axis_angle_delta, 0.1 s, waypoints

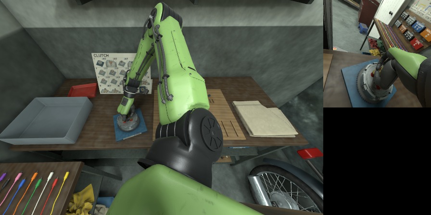R 390 -306 95, -2 3 -100, 13 99 3, 0, tips 18 35 106, 20 55 109, 6 45 62, -10 43 56. Base. Head -66 52. Camera 80 -68 635, 25 -56 -79, -91 -41 0

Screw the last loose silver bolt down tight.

position: 0.1 -0.1 0.0; rotation: 0.19 0.16 -0.97 11.5; thumb: 0.1 0.8 -0.4; index: 0.1 -0.8 -0.5; middle: 0.0 0.0 0.1; ring: 0.0 -0.1 0.0
base: 0.0 0.0 0.0
head: 0.4 0.0
